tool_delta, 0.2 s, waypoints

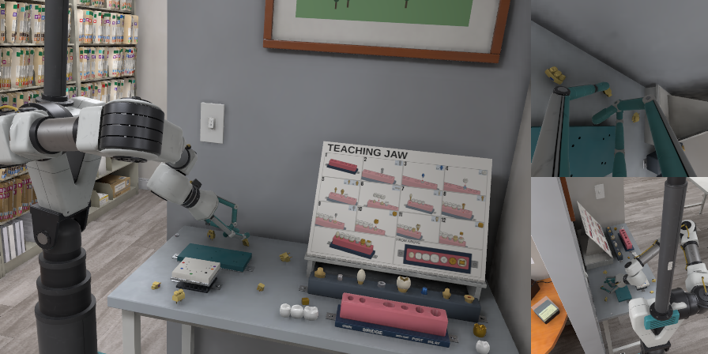R -30 523 1248, 66 58 49, 75 -44 -50, 48, tips 0 -29 199, -34 -20 146, -19 11 200. Camera 579, 2 28 96, 100 -6 0

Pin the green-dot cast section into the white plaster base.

R500501500500500500501t500500500i500500500m500500500
